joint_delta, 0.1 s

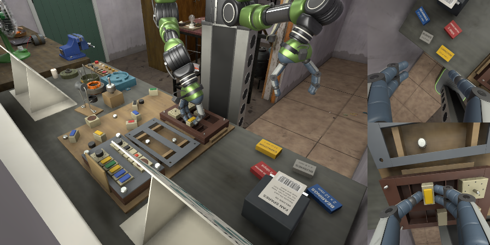R joints -43 -2 87 27 -55 134, 352 90 61, -1 -2 -100, -18 -98 2, 20, tips 0 -19 145, 12 17 146, -12 18 146. L joints 64 -28 134 33 -114 54, 232 396 216, 17 27 -95, 38 -90 -19, 80, tips 0 49 146, 12 -48 147, -12 -48 147. Torso joints 841. Base. Camera 941 479 558, -66 -48 -59, -57 82 -3

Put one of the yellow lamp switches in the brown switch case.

R499496520495486509505t500497500i500503500m500503500 L500500500500500500499t500499500i500501500m500501500 B500500500
